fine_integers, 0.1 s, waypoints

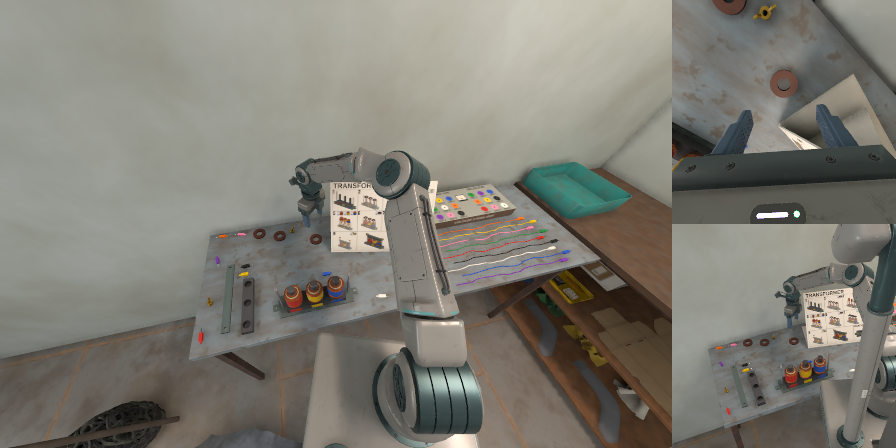R 605 310 147, 1 0 -100, 90 -44 1, 74. Base. Head 6 49. Camera 1 158 810, 66 7 -75, 10 -99 0
60481,30956,14714,26663,16575,118,7401,0,0,0,1008,8501

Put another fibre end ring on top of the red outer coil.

60493,31010,8075,26651,16544,145,7401,-15,0,-9,1035,8507
